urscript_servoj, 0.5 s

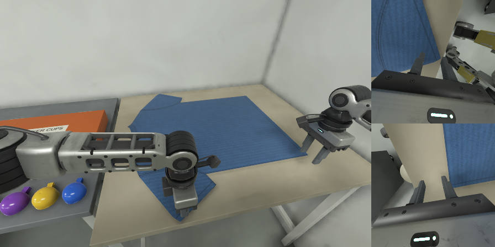R joints 18 70 -12 90 71 -98 -84, 387 -495 513, -1 1 -100, 100 -2 -1, 41. L joints 78 6 -97 100 77 -84 5, 333 -54 481, 0 -1 -100, -100 1 0, 41. Torso joints 400. Base. Head -12 38. Camera 124 -18 920, 77 -16 -61, -21 -98 0
servoj([0.3205, 1.2196, -0.2154, 1.5769, 1.2431, -1.7031, -1.4729]) # right
rq_move(160) # right
servoj([1.3608, 0.1052, -1.6934, 1.7447, 1.3405, -1.4598, 0.0859]) # left
rq_move(160) # left
set_torso([0.400])
set_base([0.000, 0.000, 0.0000])
set_head([-0.2098, 0.6623])

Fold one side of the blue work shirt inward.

servoj([0.3424, 1.1968, -0.2180, 1.5817, 1.2137, -1.7171, -1.4722]) # right
servoj([1.3591, 0.1054, -1.6949, 1.7436, 1.3385, -1.4580, 0.0855]) # left
set_torso([0.402])
set_base([0.000, 0.000, -0.0003])
set_head([-0.2087, 0.6623])
